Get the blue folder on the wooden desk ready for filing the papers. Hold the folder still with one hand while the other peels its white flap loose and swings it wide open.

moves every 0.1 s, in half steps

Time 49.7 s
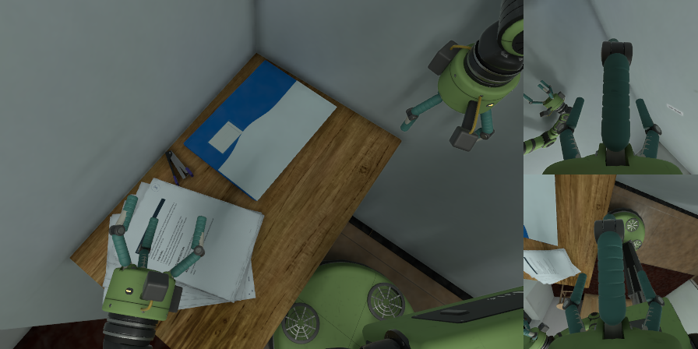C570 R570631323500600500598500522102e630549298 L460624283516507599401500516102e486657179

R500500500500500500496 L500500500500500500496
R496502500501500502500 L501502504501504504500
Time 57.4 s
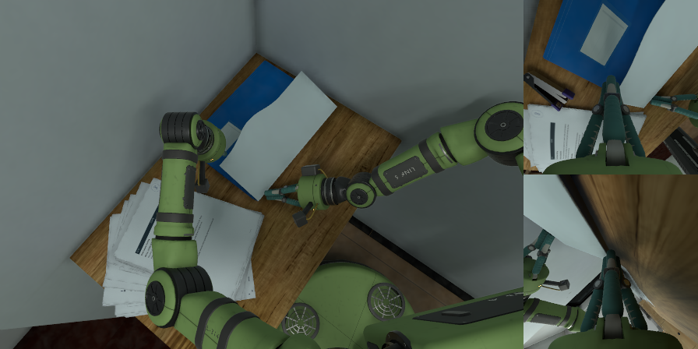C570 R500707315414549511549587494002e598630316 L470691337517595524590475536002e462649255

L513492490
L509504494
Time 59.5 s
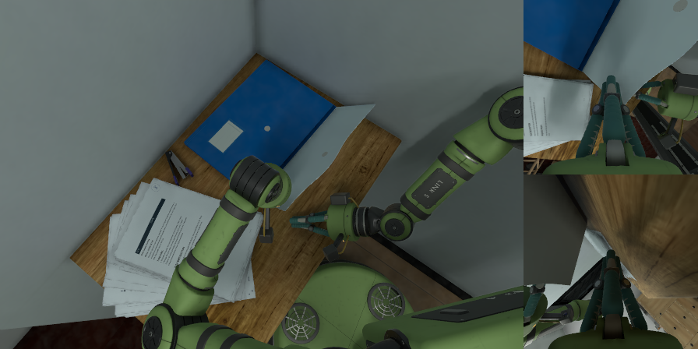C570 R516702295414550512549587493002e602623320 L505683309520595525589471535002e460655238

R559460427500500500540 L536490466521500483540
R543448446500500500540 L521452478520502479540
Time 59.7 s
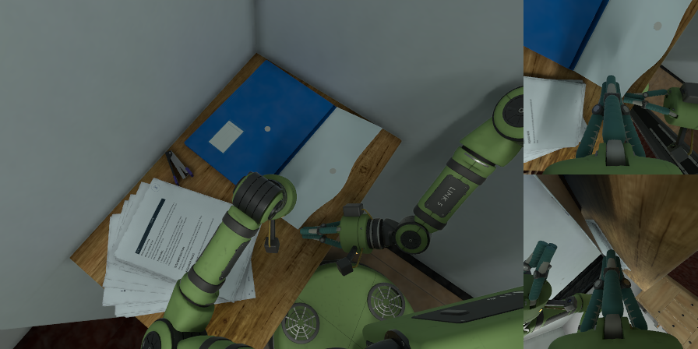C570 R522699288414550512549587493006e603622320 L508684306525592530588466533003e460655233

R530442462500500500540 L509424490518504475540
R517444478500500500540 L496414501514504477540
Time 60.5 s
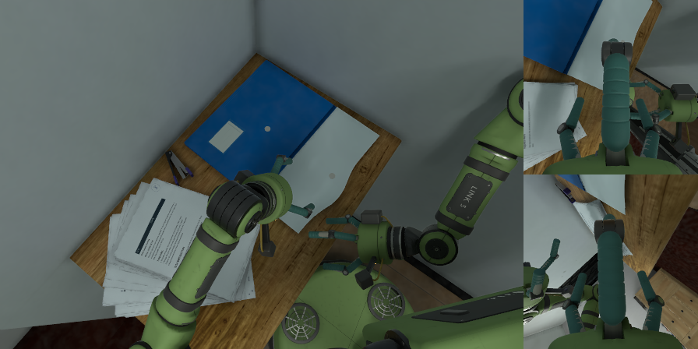C570 R526688283414550511550587494102e604615322 L508668305539583539582449526102e455650227

hold
hold
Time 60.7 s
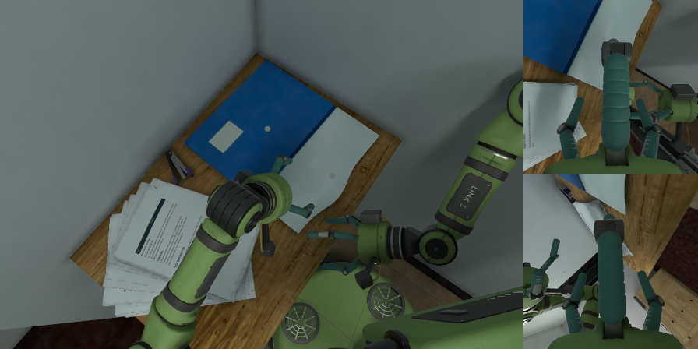C570 R526688283414550511550587494102e604615322 L508668305539583539582449526102e455650227

hold
hold
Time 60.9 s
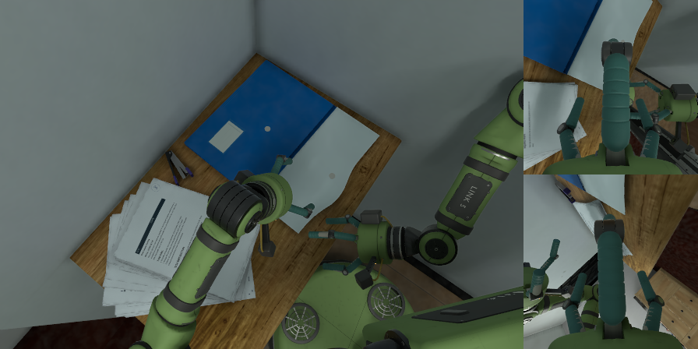C570 R526688283414550511550587494102e604615322 L508668305539583539582449526102e455650227

hold
hold
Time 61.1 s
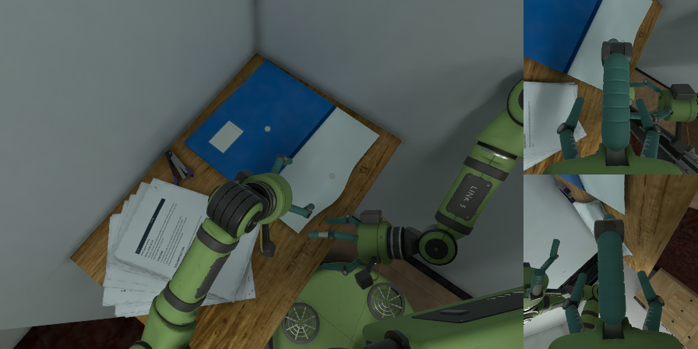C570 R526688283414550511550587494102e604615322 L508668305539583539582449526102e455650228

done
